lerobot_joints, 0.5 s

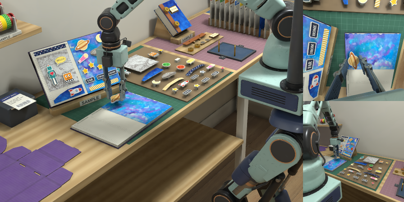R joints -38 49 -7 83 7 49 101, 511 315 55, -1 0 -100, -95 -30 0, 39. Torso joints 354. Base. Camera -633 1444 917, 57 -66 -49, -77 -63 -4
{"j1.pos": -37.5, "j2.pos": 48.6, "j3.pos": -6.8, "j4.pos": 83.3, "j5.pos": 7.1, "j6.pos": 48.7, "j7.pos": 100.9, "grip.pos": 29, "t1.pos": 354.4, "forward.pos": 0.0, "left.pos": 0.0, "turn_left.pos": 0.0}

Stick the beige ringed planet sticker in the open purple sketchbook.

{"j1.pos": -37.7, "j2.pos": 50.1, "j3.pos": -6.9, "j4.pos": 82.3, "j5.pos": 7.1, "j6.pos": 48.7, "j7.pos": 101.1, "grip.pos": 25, "t1.pos": 354.3, "forward.pos": -0.1, "left.pos": 0.0, "turn_left.pos": 0.0}
